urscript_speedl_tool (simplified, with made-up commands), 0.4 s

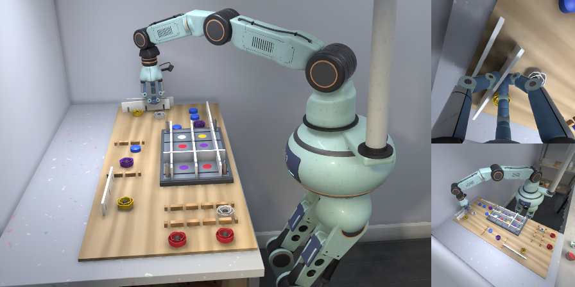R -243 631 1626, 5 100 1, 11 0 -99, 2, tips 0 -12 146, 5 4 145, -6 4 145. Base. Camera 685, 0 45 89, 100 0 0

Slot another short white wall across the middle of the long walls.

speedl(in_tool([0.000, 0.000, -0.014, 0.00, 0.00, 0.00]), a=5)
rq_move(156)
set_thumb([0.000, 0.040, -0.046])
set_index([-0.041, -0.022, -0.077])
set_middle([0.038, -0.022, -0.074])
set_base([0.000, 0.000, 0.000])
